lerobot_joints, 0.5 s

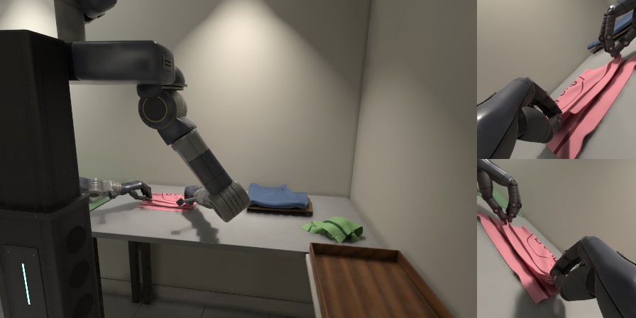R joints 90 36 -121 84 -33 16 60, 485 -128 812, 49 38 -79, 62 48 62, 0, tips 15 54 118, 18 59 125, 4 57 124, -13 53 121, -28 55 109. L joints 72 36 -114 80 -18 12 50, 507 77 809, 46 -41 -79, -59 52 -61, 0, tips 15 -48 121, 16 -61 126, 4 -57 125, -12 -52 122, -28 -54 109. Torso joints 621. Base. Camera -603 -515 1259, 97 14 -21, 15 -99 2
{"right_j1.pos": 89.9, "right_j2.pos": 35.6, "right_j3.pos": -120.9, "right_j4.pos": 84.5, "right_j5.pos": -32.8, "right_j6.pos": 15.9, "right_j7.pos": 60.5, "right_grip.pos": 0, "right_thumb_x.pos": 14.9, "right_thumb_y.pos": 53.7, "right_thumb_z.pos": 117.8, "right_index_x.pos": 17.7, "right_index_y.pos": 58.6, "right_index_z.pos": 125.2, "right_middle_x.pos": 3.8, "right_middle_y.pos": 56.7, "right_middle_z.pos": 124.1, "right_ring_x.pos": -12.7, "right_ring_y.pos": 53.0, "right_ring_z.pos": 121.5, "right_little_x.pos": -27.7, "right_little_y.pos": 55.2, "right_little_z.pos": 109.2, "left_j1.pos": 72.2, "left_j2.pos": 36.3, "left_j3.pos": -114.4, "left_j4.pos": 79.6, "left_j5.pos": -17.6, "left_j6.pos": 12.2, "left_j7.pos": 50.2, "left_grip.pos": 0, "left_thumb_x.pos": 15.1, "left_thumb_y.pos": -47.8, "left_thumb_z.pos": 120.8, "left_index_x.pos": 16.1, "left_index_y.pos": -61.2, "left_index_z.pos": 125.9, "left_middle_x.pos": 3.6, "left_middle_y.pos": -56.8, "left_middle_z.pos": 124.8, "left_ring_x.pos": -12.1, "left_ring_y.pos": -52.3, "left_ring_z.pos": 121.9, "left_little_x.pos": -27.7, "left_little_y.pos": -53.6, "left_little_z.pos": 109.4, "t1.pos": 620.8, "forward.pos": 0.0, "left.pos": 0.0, "turn_left.pos": 0.0}

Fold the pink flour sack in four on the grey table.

{"right_j1.pos": 92.3, "right_j2.pos": 35.2, "right_j3.pos": -122.8, "right_j4.pos": 84.8, "right_j5.pos": -32.9, "right_j6.pos": 16.4, "right_j7.pos": 59.4, "right_grip.pos": 0, "right_thumb_x.pos": 19.6, "right_thumb_y.pos": 71.0, "right_thumb_z.pos": 107.2, "right_index_x.pos": 19.5, "right_index_y.pos": 38.4, "right_index_z.pos": 116.7, "right_middle_x.pos": 4.6, "right_middle_y.pos": 49.1, "right_middle_z.pos": 120.4, "right_ring_x.pos": -12.7, "right_ring_y.pos": 53.0, "right_ring_z.pos": 121.5, "right_little_x.pos": -27.6, "right_little_y.pos": 55.2, "right_little_z.pos": 109.2, "left_j1.pos": 74.0, "left_j2.pos": 35.9, "left_j3.pos": -115.9, "left_j4.pos": 80.1, "left_j5.pos": -17.8, "left_j6.pos": 12.5, "left_j7.pos": 49.6, "left_grip.pos": 0, "left_thumb_x.pos": 19.8, "left_thumb_y.pos": -72.9, "left_thumb_z.pos": 106.2, "left_index_x.pos": 19.5, "left_index_y.pos": -37.6, "left_index_z.pos": 116.1, "left_middle_x.pos": 4.5, "left_middle_y.pos": -46.9, "left_middle_z.pos": 120.0, "left_ring_x.pos": -12.0, "left_ring_y.pos": -52.2, "left_ring_z.pos": 121.9, "left_little_x.pos": -27.6, "left_little_y.pos": -54.1, "left_little_z.pos": 109.4, "t1.pos": 620.8, "forward.pos": 0.0, "left.pos": 0.0, "turn_left.pos": 0.0}
